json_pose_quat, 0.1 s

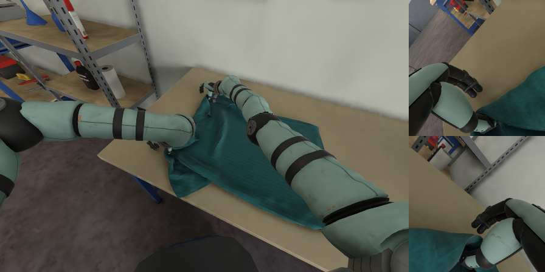R 818 -169 24, 34 17 -93, 83 41 38, 40, tips 13 13 104, 17 66 105, 4 66 105. L 504 58 25, 0 0 -100, -58 -81 0, 40, tips 13 -13 104, 18 -65 105, 4 -66 105. Base. Head -12 38. Camera 201 -19 465, 60 -16 -78, -20 -98 5
{"right": {"position": [0.818, -0.169, 0.024], "rotation": [0.101, 0.518, 0.834, 0.163], "gripper": 0.040, "thumb": [0.013, 0.013, 0.104], "index": [0.017, 0.066, 0.105], "middle": [0.004, 0.066, 0.105]}, "left": {"position": [0.504, 0.058, 0.025], "rotation": [0.001, -0.952, 0.305, 0.000], "gripper": 0.040, "thumb": [0.013, -0.013, 0.104], "index": [0.018, -0.065, 0.105], "middle": [0.004, -0.066, 0.105]}, "base": [0.000, 0.000, 0.000], "head": [-0.210, 0.663]}

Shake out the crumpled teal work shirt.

{"right": {"position": [0.818, -0.168, 0.023], "rotation": [0.102, 0.518, 0.833, 0.164], "thumb": [0.013, 0.013, 0.105], "index": [0.017, 0.066, 0.106], "middle": [0.003, 0.067, 0.105]}, "left": {"thumb": [0.013, -0.012, 0.105]}, "base": [0.002, 0.003, 0.000]}
